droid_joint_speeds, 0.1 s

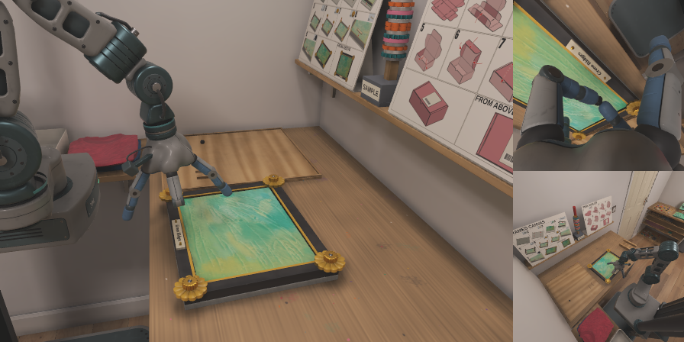R joints 82 -99 -1 139 2 34 -76, 359 -88 84, 13 1 -99, -4 100 1, 9, tips 0 -13 127, 107 0 151, 0 14 127, -103 0 153. Torso joints 559. Base. Camera 341 -844 520, 21 87 -44, 97 -23 1

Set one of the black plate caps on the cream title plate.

[0.29, 0.51, 0.04, -0.01, -0.13, -0.04, -0.73, 1.00, 0.000, 0.000, 0.000, 0.000, 0.000, 0.000, 0.000, 0.000, 0.000, 0.000, 0.000, 0.000, 0.000, 0.000, 0.000, 0.00]
